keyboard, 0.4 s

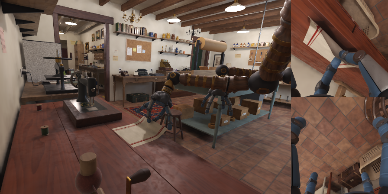R 534 310 1069, 0 100 0, -81 0 -59, 195, tips 0 -110 179, 109 0 179, 0 109 179, -109 0 179. L 42 313 786, -45 82 -34, 67 57 49, 0, tips 0 12 180, 139 0 161, 0 -7 176, -139 0 161. Camera 362, 1 22 98, 100 -5 0

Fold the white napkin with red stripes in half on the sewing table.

L> a36 r30 s27 i9 l11
